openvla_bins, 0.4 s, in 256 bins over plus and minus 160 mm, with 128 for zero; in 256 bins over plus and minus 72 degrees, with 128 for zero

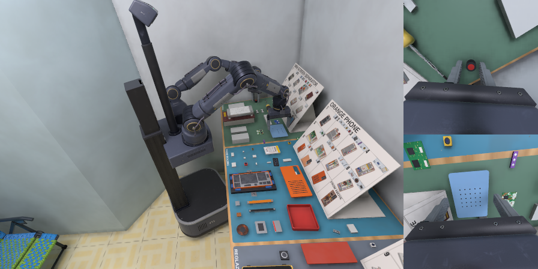R 451 -47 1170, 18 79 58, -98 12 14, 97. L 421 -268 1539, 19 80 57, -72 -28 63, 36. Base. Camera 766, -19 -80 -57

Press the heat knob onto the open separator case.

128 128 128 128 128 128 224 128 129 129 128 128 128 0 128 128 128
